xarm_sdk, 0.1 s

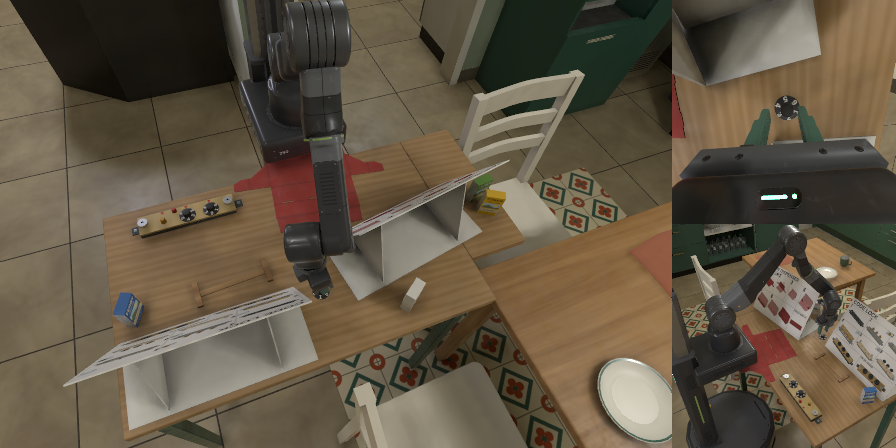R 579 -102 852, -1 18 -98, 100 1 -1, 38. Base. Camera 967 -253 1770, -49 23 -84, 36 93 4
arm.set_servo_cartesian([578.6, -102.1, 852.2, -179.7, -10.5, 90.7])
arm.set_gripper_position(293)
base.move(0.0, 0.0, 0.0)

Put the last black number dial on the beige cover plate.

arm.set_servo_cartesian([578.9, -102.3, 849.9, -179.7, -10.5, 89.8])
